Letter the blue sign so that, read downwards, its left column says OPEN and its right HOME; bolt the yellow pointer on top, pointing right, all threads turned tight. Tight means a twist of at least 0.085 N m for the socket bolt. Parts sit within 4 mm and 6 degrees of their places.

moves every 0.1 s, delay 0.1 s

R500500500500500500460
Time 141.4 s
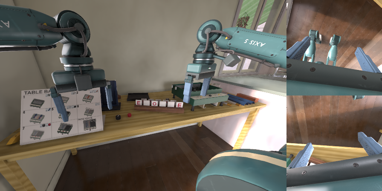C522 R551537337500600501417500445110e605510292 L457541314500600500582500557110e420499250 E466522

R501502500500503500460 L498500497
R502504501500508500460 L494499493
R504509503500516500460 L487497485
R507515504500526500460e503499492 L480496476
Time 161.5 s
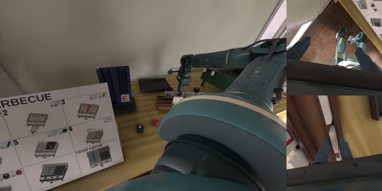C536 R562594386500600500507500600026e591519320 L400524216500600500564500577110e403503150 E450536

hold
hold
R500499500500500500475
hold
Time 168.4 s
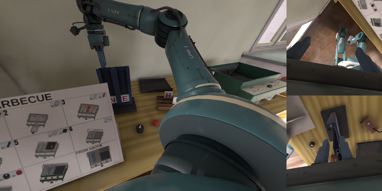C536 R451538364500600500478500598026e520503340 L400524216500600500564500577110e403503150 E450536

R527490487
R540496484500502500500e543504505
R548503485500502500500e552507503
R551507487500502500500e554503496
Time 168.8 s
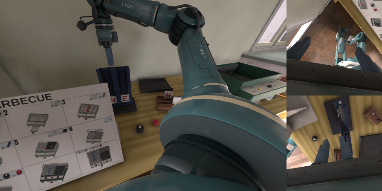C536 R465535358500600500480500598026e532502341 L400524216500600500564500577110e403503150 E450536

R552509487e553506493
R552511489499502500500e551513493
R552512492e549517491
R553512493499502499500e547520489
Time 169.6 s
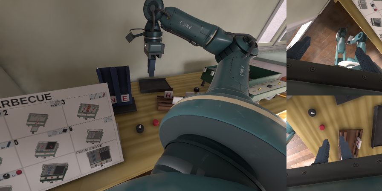C536 R510545351499600500486500599026e575518335 L400524216500600500564500577110e403503150 E450536

R521506499e513513493
R519505499e514504489
R519504499500501499500e516500486
R520504499e519496481
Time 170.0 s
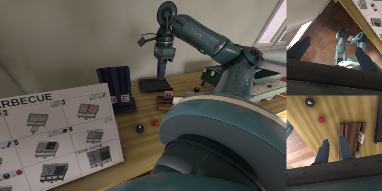C536 R520548350500600500486500599026e583527332 L400524216500600500564500577110e403503150 E450536

R528508499e526483466
R539511499500501500500e531472449
R546513499499502500500e529469441
R550514499499502500500e521472441
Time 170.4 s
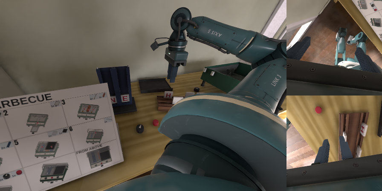C536 R534552350500600500488500599026e594520317 L400524216500600500564500577110e403503150 E450536

R552514500500502499500e516486450
R553514500e514500459
R552514502500502500500e513509467
R552514502500502500500e511513473
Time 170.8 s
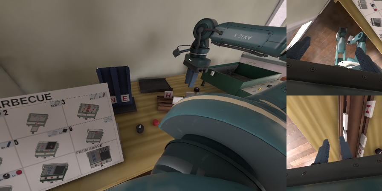C536 R557558350500600500491500600026e602514295 L400524216500600500563500577110e403503150 E450536

R552514503500502499500e509513477
R552514503500502499500e506510480
R552513503e505509482
R552513504500502499500
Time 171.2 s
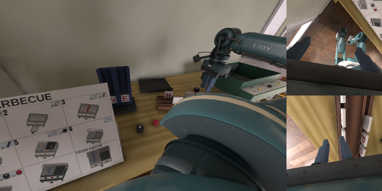C536 R580564351499600500494500600026e606519284 L400524216500600500563500577110e403503150 E450536

R552514505
R552514505500502499500
R552513505
R552512505500502499500
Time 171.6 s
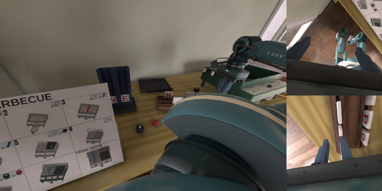C536 R603571353499600499497501600026e608523279 L400524216500600500564500577110e403503150 E450536

R550511505
R546511504501502500500
R537509503
R525505502
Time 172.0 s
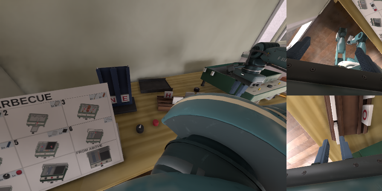C536 R624576354499600500500500600026e608525282 L400524216500600500564500577110e403503150 E450536

R513502501500500499500
hold
hold
hold
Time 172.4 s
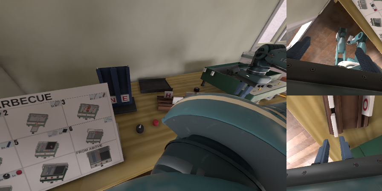C536 R629577355500600500500500600026e608526283 L400524216500600500564500577110e403503150 E450536

hold
R495503502500501500500
R490508503500502500500
R486517504500503500500
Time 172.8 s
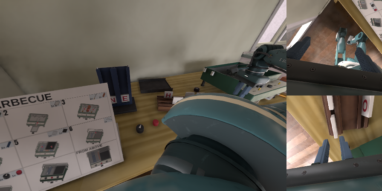C536 R628578355500600500501500600026e608526283 L400524216500600500564500577110e403503150 E450536

R486523503500503500500
R490521502
R496516501
R500509500
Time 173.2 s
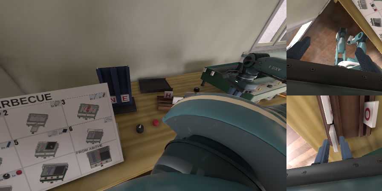C536 R623586356500600500504500600026e609528283 L400524216500600500564500577110e403503150 E450536

hold
R500500500
R500500500500500500475
hold
hold
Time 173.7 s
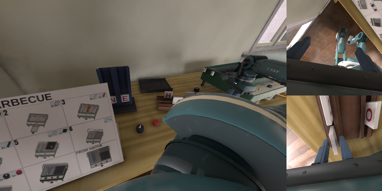C536 R623588356500600500504500600026e609529283 L400524216500600500564500577110e403503150 E450536

hold
hold
hold
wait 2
R500493500
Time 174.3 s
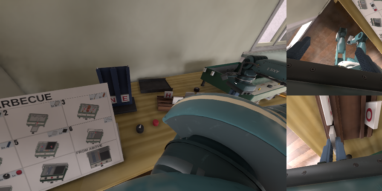C536 R623588356500600500504500600009e609529283 L400524216500600500564500577110e403503150 E450536

R500485500
R500473500
R498464500
R492460500
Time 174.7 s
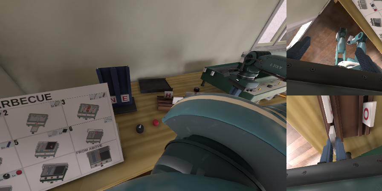C536 R623581356500600500504500600009e608526283 L400524216500600500564500577110e403503150 E450536

R484460501500499500500
R473463501500498500500
R464465502500498500500e496488502
R458469502500498500500
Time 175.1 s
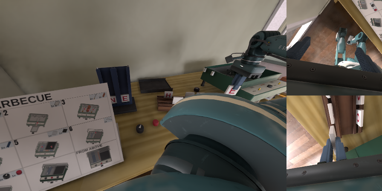C536 R616564357500600500502500600009e606519283 L400524216500600500564500577110e403503150 E450536

R455473502499498500500
R453476502499498501500
R451478502500498501500
R450480502500498500500
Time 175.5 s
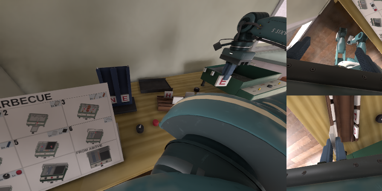C536 R596551358500600499499501600009e604513286 L400524216500600500564500577110e403503150 E450536

R450482503500498500500
R450483503500498501500
R449484502500497501500
R449485502
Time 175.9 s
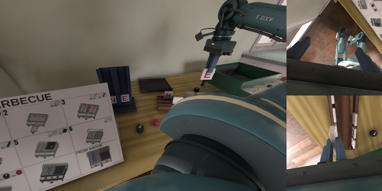C536 R574543359501600500496500600009e600508292 L400524216500600500564500577110e403503150 E450536

R449486503500498501500
R449487503500498501500
R449488503500498501500
R448488503500498501500
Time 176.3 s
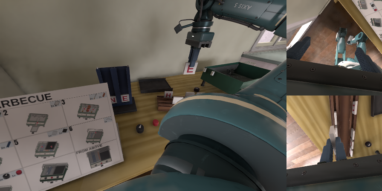C536 R552536360501600500492501600009e594503302 L400524216500600500564500577110e403503150 E450536

R448489503500498501500e473481521
R448489503e469478518
R448489503501498501500e466478516
R448490504e464478514
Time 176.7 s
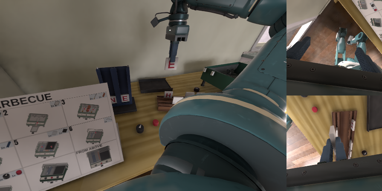C536 R529531360501600499489501599009e582495312 L400524216500600500564500577110e403503150 E450536

R448491504500498501500e460478513
R448492504500498500500e458482513
R447492504501498500500e459490516
R447493504501498501500e460496519
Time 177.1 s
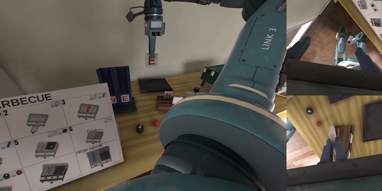C536 R505528361501600499486501599009e564486318 L400524216500600500564500577110e403503150 E450536

R447494504501498501500e458498518
R447494505501498501500e456502518
R447495505501498501500e454507518
R447498504500498501500e452510516
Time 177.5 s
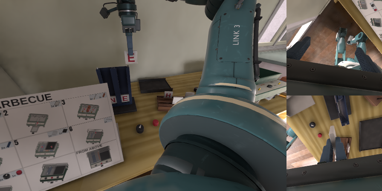C536 R482525362501600500483500598009e546485326 L400524216500600500564500577110e403503150 E450536

R449500504500498500500e452512513
R459502503e461516513
R470504502501499500500e472521515
R476504502e476527517
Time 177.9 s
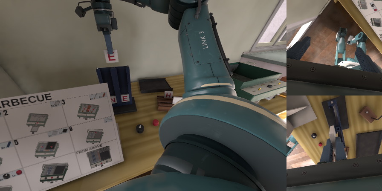C536 R461525364501600499480501598009e526491332 L400524216500600500564500577110e403503150 E450536

R480506502500499501500e480526516
R486509501e487519511
R492507500e494510505
Re498504502
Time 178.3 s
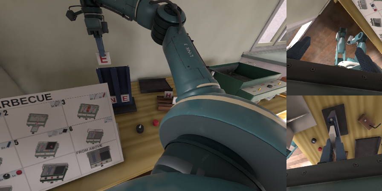C536 R452528364500600499479501598009e517501338 L400524216500600500564500577110e403503150 E450536

R499500500
hold
hold
R500504499
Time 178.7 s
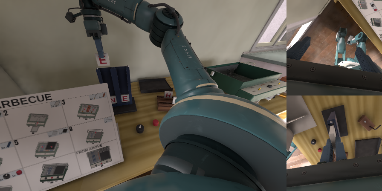C536 R451529364500600499479501598009e516502339 L400524216500600500564500577110e403503150 E450536

R500509499
R500514500e506499500
R500516500
R500516499
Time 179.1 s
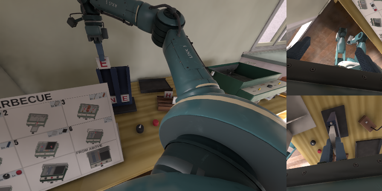C536 R451533364500600500479500598009e518502340 L400524216500600500563500577110e403503150 E450536

R500516500
R501515500
R501512499
R500506499
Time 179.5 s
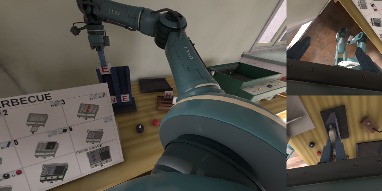C536 R451540364500600500479500598009e520504341 L400524216500600500564500577110e403503150 E450536

hold
hold
R500500500500500500517
hold
R500499500
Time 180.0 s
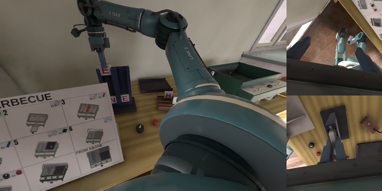C536 R451541364500600500478500598010e521504341 L400524216500600500564500577110e403503150 E450536

hold
hold
hold
R500497500
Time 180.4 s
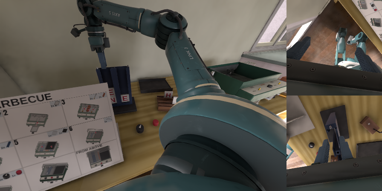C536 R451541364500600500478500598026e521504341 L400524216500600500564500577110e403503150 E450536

R500490500
R505483497
R514479493500501500500
R527482491500503500500
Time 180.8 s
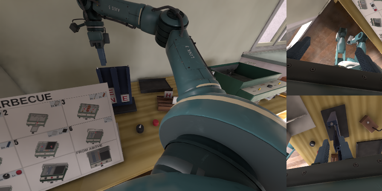C536 R453535363500600500479500598026e521503340 L400524216500600500564500577110e403503150 E450536

R541491491500503500500e542495500
R550502492500503500500e552502501
R553509494499504500500e555505498
R554514497499504499500e554507495
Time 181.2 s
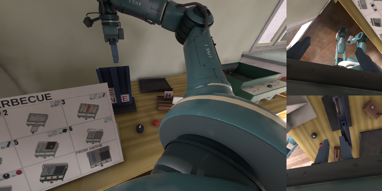C536 R471533360499600500483499599026e538501340 L400524216500600500564500577110e403503150 E450536

R553516500500503499500e551512493
R553518502500503500500e549516491
R553519503499503500500e548520489
R552519504499503499500e543525490
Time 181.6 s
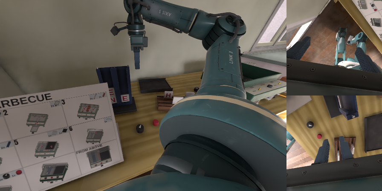C536 R495540360499600500489500599026e561506337 L400524216500600500564500577110e403503150 E450536

R551520505500504499500e539533491
R543518505500503499500e530536494
R529512504500502499500e517532499
R520508503e510528501
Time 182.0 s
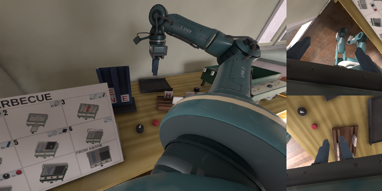C536 R515548362499600500494500600026e577520334 L400524216500600500563500577110e402503150 E450536

R517507503500501499500e508520499
R517507503500501499500e509510495
R517506503e512504491
R521508504500501499500e518492482
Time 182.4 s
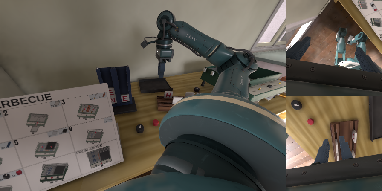C536 R522551363500600500495500600026e582530333 L400524216500600500564500577110e403503150 E450536

R528512505500502499500e523474470
R533514506500503500500e523468464
R539517507500503500500e520470462
R546520509500503500500e517480466
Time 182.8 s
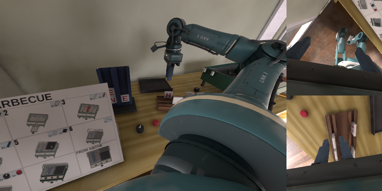C536 R535557366500600500499500600026e590521322 L400524216500600500564500577110e403503150 E450536

R550521511500504500500
R550521512500504500500
R549521512500503499500
R549521513500503499500
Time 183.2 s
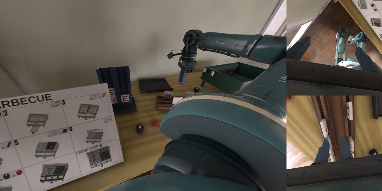C536 R557566371499600500504500600026e597516309 L400524216500600500564500577110e403503150 E450536

R550521514500504500500
R550521514500504500500
R549520514500503499500
R549519515500503499500
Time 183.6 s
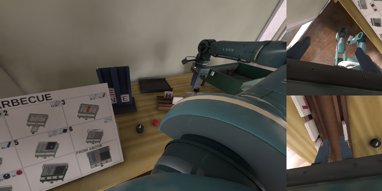C536 R579575377499600500510501600026e599517305 L400524216500600500564500577110e403503150 E450536

R547518514500503500500e501512506
R544517513500503500500
R535513510500503499500
R523507506
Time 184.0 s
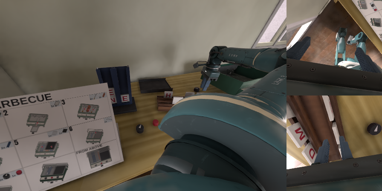C536 R599583383499600499514501599026e599521308 L400524216500600500564500577110e403503150 E450536

R512503503
hold
hold
R499500500
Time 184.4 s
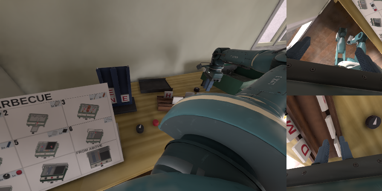C536 R603584384500600499515501599026e599523310 L400524216500600500564500577110e403503150 E450536

R495503499500499500500
R490508499500497500500
R487516499500495500500
R487522499500494500500
